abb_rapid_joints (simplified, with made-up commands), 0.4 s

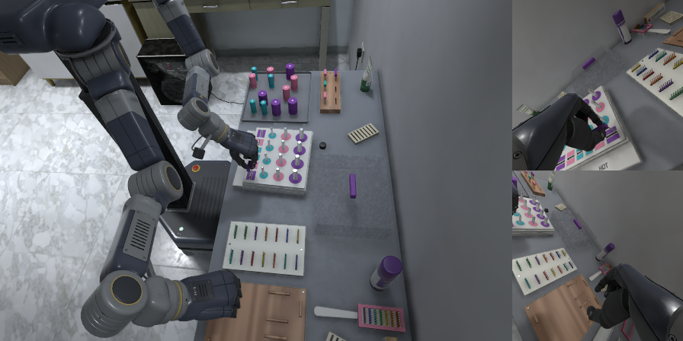R joints 61 60 15 54 26 -112 -83, 372 -632 246, 0 0 -100, 92 40 0, 17, tips 15 24 124, 15 69 126, 6 44 74, -10 40 66, -21 39 60. L joints -52 34 -28 69 -22 -88 73, 358 -220 104, 4 -1 -100, -100 6 -4, 0, tips 15 -36 124, 16 -56 126, 7 -45 63, -10 -43 55, -22 -42 50. Torso joints 635. Base. Camera 529 -756 881, -15 55 -82, 99 9 -12
T_ROB_R: MoveAbsJ [61.4,59.7,15.0,53.7,25.9,-112.2,-82.6], v10, fine, tool0;
T_ROB_R: g_MoveTo 17.4;
T_ROB_R: Set_thumb [14.5,23.9,124.2];
T_ROB_R: Set_index [15.0,69.0,125.6];
T_ROB_R: Set_middle [6.4,43.6,74.0];
T_ROB_R: Set_ring [-10.0,40.2,66.3];
T_ROB_R: Set_little [-21.4,39.1,59.7];
T_ROB_L: MoveAbsJ [-51.8,34.4,-28.4,69.4,-21.9,-88.1,72.5], v10, fine, tool0;
T_ROB_L: g_MoveTo 0.0;
T_ROB_L: Set_thumb [15.1,-36.3,124.0];
T_ROB_L: Set_index [16.0,-55.6,125.7];
T_ROB_L: Set_middle [6.7,-44.7,63.2];
T_ROB_L: Set_ring [-10.2,-42.6,55.4];
T_ROB_L: Set_little [-22.0,-42.2,50.5];
Set_torso [635.3];
Set_base [0.0,0.0,0.0];

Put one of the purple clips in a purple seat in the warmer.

T_ROB_R: g_MoveTo 17.3;
T_ROB_R: Set_thumb [14.6,24.0,124.2];
T_ROB_R: Set_index [14.8,69.3,125.6];
T_ROB_R: Set_middle [6.3,43.8,73.1];
T_ROB_R: Set_ring [-10.0,40.2,66.5];
T_ROB_R: Set_little [-21.3,39.2,59.7];
T_ROB_L: MoveAbsJ [-51.9,34.3,-28.4,68.9,-21.9,-87.6,72.9], v10, fine, tool0;
T_ROB_L: Set_thumb [16.9,-46.7,120.9];
T_ROB_L: Set_index [18.1,-45.3,121.8];
T_ROB_L: Set_middle [6.7,-44.8,63.1];
T_ROB_L: Set_ring [-10.3,-42.8,55.2];
T_ROB_L: Set_little [-21.6,-42.2,50.4];
